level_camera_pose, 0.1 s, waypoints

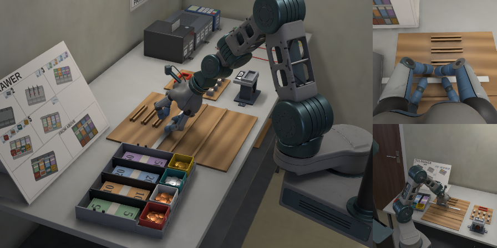R -24 858 1407, -54 81 23, 81 42 42, 34, tips 0 -17 150, 12 0 147, 0 35 157, -38 0 157. Camera 909, 2 53 85, 100 -4 0
R494715602446581523581542542034t500500500i500500500m500500500r500500500

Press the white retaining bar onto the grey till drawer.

R494715602446581523580542543042t500484507i521500510m500497500r505500500
